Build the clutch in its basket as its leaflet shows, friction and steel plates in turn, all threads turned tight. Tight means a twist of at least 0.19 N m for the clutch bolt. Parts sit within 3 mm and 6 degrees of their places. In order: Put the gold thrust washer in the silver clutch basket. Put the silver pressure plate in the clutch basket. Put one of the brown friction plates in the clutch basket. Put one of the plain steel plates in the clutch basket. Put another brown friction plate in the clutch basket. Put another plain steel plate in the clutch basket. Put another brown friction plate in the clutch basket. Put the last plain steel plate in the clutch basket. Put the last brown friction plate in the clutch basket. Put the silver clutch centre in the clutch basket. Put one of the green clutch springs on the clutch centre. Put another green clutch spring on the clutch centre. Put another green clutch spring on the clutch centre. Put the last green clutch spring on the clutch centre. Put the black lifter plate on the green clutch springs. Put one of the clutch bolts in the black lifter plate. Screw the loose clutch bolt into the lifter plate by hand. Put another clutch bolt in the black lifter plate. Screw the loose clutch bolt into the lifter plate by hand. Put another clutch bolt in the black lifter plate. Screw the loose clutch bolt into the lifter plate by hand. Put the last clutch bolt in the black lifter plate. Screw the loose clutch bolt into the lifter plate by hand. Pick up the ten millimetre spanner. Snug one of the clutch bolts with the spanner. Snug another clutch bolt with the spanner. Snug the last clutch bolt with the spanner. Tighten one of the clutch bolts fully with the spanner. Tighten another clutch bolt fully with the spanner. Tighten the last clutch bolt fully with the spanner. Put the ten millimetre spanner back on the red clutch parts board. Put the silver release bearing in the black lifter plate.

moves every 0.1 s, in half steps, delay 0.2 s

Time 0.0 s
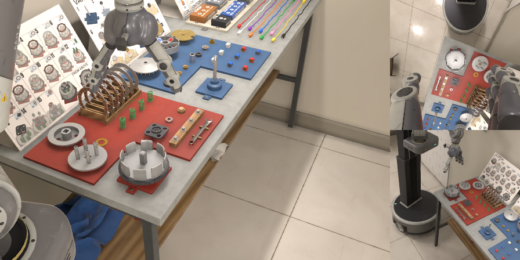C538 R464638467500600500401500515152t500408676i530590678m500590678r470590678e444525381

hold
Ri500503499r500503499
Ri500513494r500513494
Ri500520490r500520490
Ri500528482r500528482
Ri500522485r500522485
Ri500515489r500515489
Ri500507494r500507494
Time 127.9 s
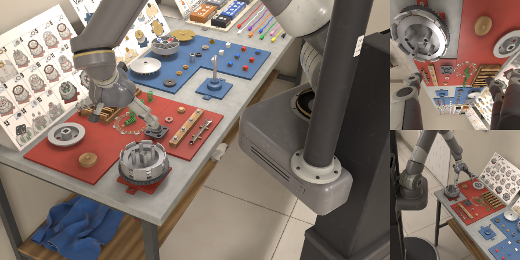C538 R451678492511589544410490543149t500412677i530623658m500584680r470622660e505541446

R495504524500506503500t500504500m500496500
R495504524500506503500t500504500m500495500
R497504522500506503500t500504500m500495500
R497504522500504503500t500503500m500496500
R497504522500504503500t500503500m500496500
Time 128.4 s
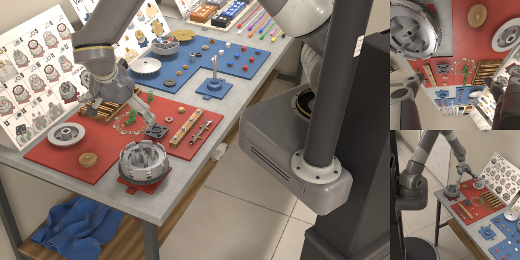C538 R450680499511589543413488548139t500417676i530623659m500579678r470622660e503542449

R497504522499506504500t500503500m500496500
R497504525499506504500t500508500m500496500
R497504525500506503500t500503500m500496500
R497504522500506503500t500508500m500496500
R497504522500506503500t500501500m500496500
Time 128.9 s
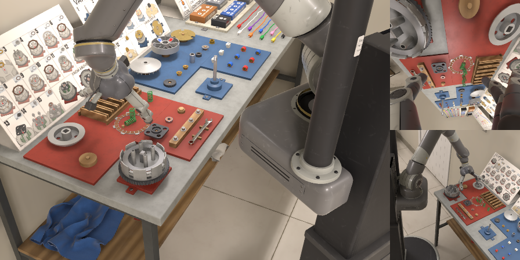C538 R449681505511590543416485553126t500424676i530623659m500573678r470622660e502544452

R495502524500506503500t500508499m500496500
R495504524499506504500t500501499m500495500
R497504522499506504500t500508499m500495500
R497504522500506503500t500501500m500495500
R497504522500506503500t500508500m500495500
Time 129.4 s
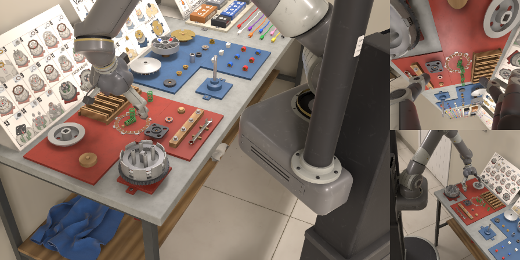C538 R448682512511590542420483558114t500430676i530623659m500567678r470622660e500546455

R495504524500504503500t500502500m500495500
R497504522500504503500t500508500m500495500
R498504520500506503500t500502500m500495500
R496506519500506503500t500508500m500495500
R497506518500504503500t500502500m500495500
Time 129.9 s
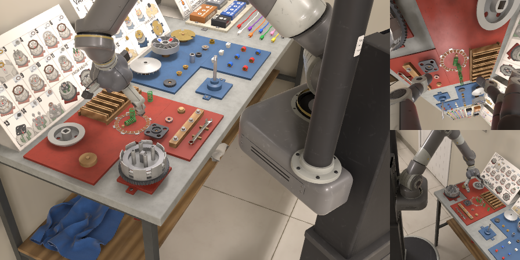C538 R446683518511590541424481562100t500436676i530623659m500560678r470622660e498548458

R498506516500504503500t500508500m500495500
R498508513t500502500m500495500
R497510510499502502500t500508500m500495500
R497510508t500498500m500498500
R498510506t500502500i500500499m500493500r500501499
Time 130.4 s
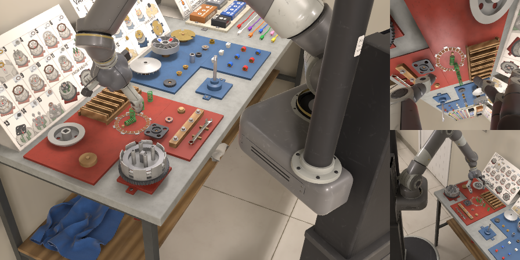C538 R446685522511591541427480565087t500442676i530623659m500553678r470622659e497550461

R499512504502502501500t500504500i500502498m500495500r500503497
R500512503t500511496m500495499
R502514501500500500500t500501500m500498500r500503497
R502514501t500504500i500502498m500492498r500502498
R500514500t500505495i500503497m500495493r500503497
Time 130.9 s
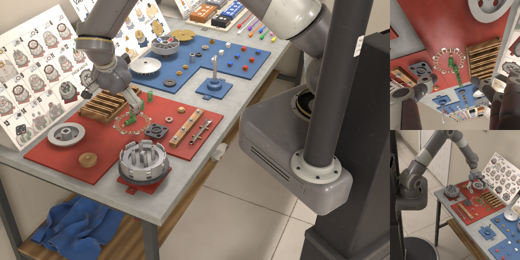C538 R445689524511591541428479566073t500450675i530622660m500546678r470622660e495552462

R500512500t500508493
R500514500t500507493m500499493
R501514498t500505492m500498492
R501514498t500504493m500497492
R500514500t500503495m500496493
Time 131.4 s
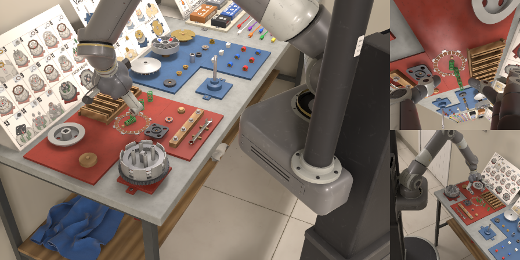C538 R445693524511591541427479566059t500457669i530621660m500540670r470621661e493555462

R499514502t500502496m500496495
R500514500t500507495m500495497
R502514501t500502497
R502512501t500507498m500495500
R500512500t500497503i500503497m500497499
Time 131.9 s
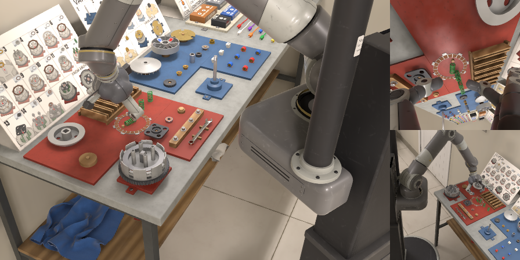C538 R445697523511591541427479566045t500464659i530621660m500533660r470621661e491557462

R500514500t500500502i500500499m500493498r500501499
R500514500t500503500i500504496m500496500r500504496
R500514500t500510498m500496501
R500514500m500496501
R500514500t500505499m500495500
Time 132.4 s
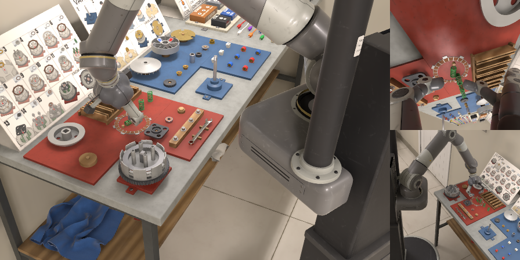C538 R445701524511591541428479566036t500466659i530619662m500526659r470620661e489560463

R500514500t500503500m500495500
R501514498t500502500m500495500
R501514498t500503499
R502510501t500504499
Rt500504499
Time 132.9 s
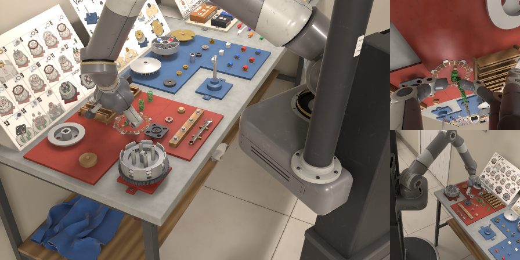C538 R445705523511591541427479566022t500474658i530620661m500520660r470620661e487563463

Rt500500499i500504496m500498499
Rt500502499i500502498m500494498r500503498
Rt500501500i500504496m500499500r500505496
R500504500t500503499i500503497m500496498r500502498
R502512504500502500500t500502500i500505496m500503501r500503497
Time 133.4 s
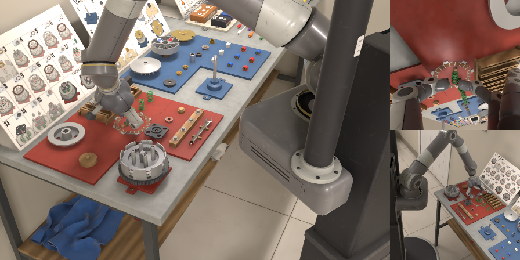C538 R445706524511591541427479566015t500477657i530619662m500516659r470621660e487564463

R501520508501504498500t500501501i500508493m500503501
R502524511r500505496
R501522508i500504497
R503516507r500503497
R504508505
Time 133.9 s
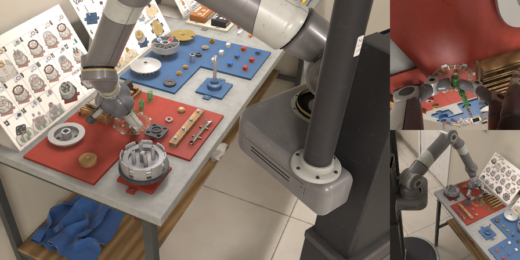C538 R446710525512590541428479567015t500479658i530625657m500518660r470623658e485567464

hold
R502502501501502498500
Ri500499501
Rt500506500m500495501
Rm500495500
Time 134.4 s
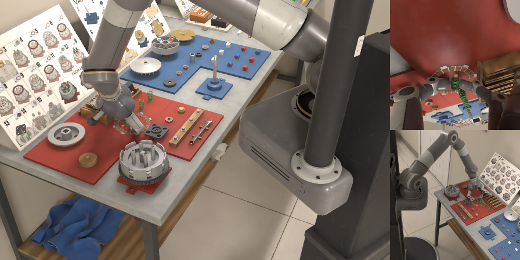C538 R446712526513590542429479567016t500479658i530626656m500518660r470625657e484569464

Rm500495500
Rt500501500m500499500
Rt500500499i500497502m500496498r500499501
Rt500502498i500493506m500493496r500493506
Rt500504497i500493506m500491495
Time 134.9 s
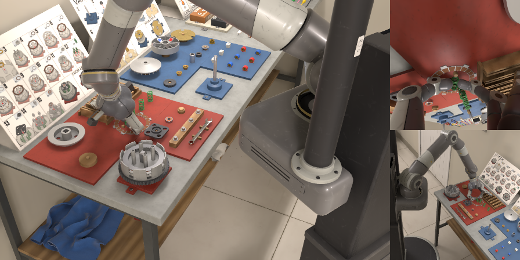C538 R446712526513590542429479567009t500483659i530626656m500516661r470625657e484569464

Ri500493506r500492506
Rt500505497i500493506r500492506
R503502500498500499500i500493506r500492506
Rr500492505
Ri500493506r500492505
